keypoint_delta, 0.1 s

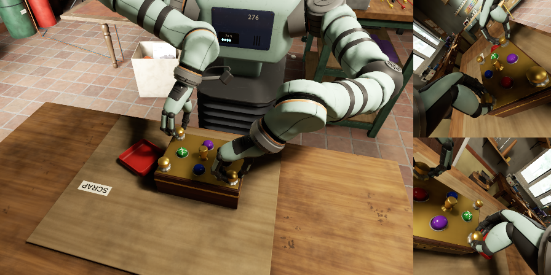R -74 443 477, 0 100 1, -66 0 -75, 18, tips 14 24 104, 20 55 105, 5 54 105. L 46 444 341, 1 100 0, 100 -1 6, 19, tips 12 -24 104, 20 -56 105, 5 -56 105. Base. Camera 558, -1 70 71, 100 2 0

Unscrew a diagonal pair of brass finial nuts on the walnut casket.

R498500500482501494521501507t501515496i499492498m500493498 L500500500481499510518499490t502487496i499507498m500506498 B500500500
